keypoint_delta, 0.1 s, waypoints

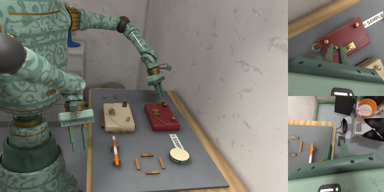R -156 511 653, 26 84 -49, -88 0 -47, 27. L 152 509 1147, 40 89 -22, -50 1 -87, 17. Base. Camera 1396, 5 41 91, 99 -12 0

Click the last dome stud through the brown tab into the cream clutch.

R499500499502500502502500502 L413492496492501501482502468 B500500500
